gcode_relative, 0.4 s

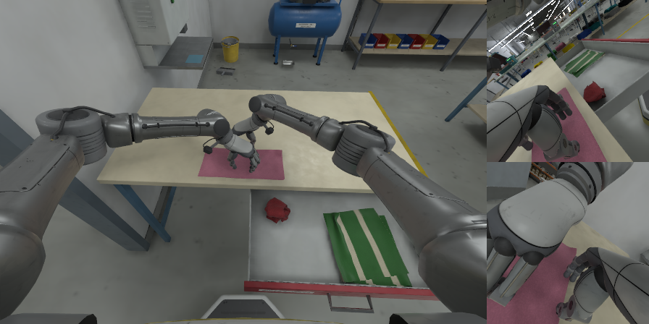R 732 4 853, -2 0 -100, 12 99 -1, 49, tips 13 18 134, 25 83 135, 7 84 135, -11 85 132. L 621 2 855, -2 0 -100, 10 100 0, 49, tips 13 -18 134, 25 -83 135, 7 -84 135, -11 -84 131. Base. Head 0 50. Camera 135 0 1481, 63 0 -77, 0 -100 0

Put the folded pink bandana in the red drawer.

T1 G91 G1 X-1.3 Y-0.1 Z-18.1 A0.0 B0.0 C0.0 S49.2
T2 G91 G1 X0.1 Y0.1 Z-18.0 A0.0 B0.0 C0.0 S49.2
